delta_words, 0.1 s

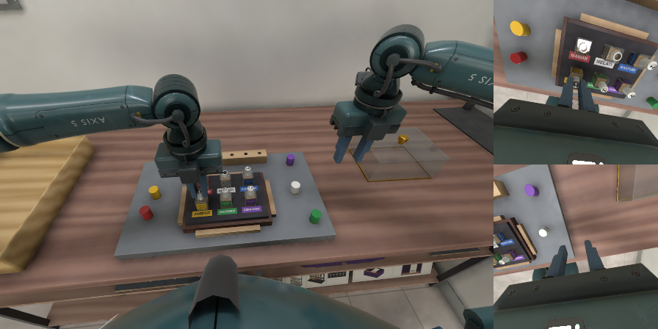R 219 317 340, 0 100 0, 100 0 10, 34. L -101 366 283, 0 100 0, 100 0 10, 11. Base. Camera 475, 0 71 70, 100 0 0

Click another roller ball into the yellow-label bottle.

R right 0 tipaway 0 L down 7 close 11 B500500500
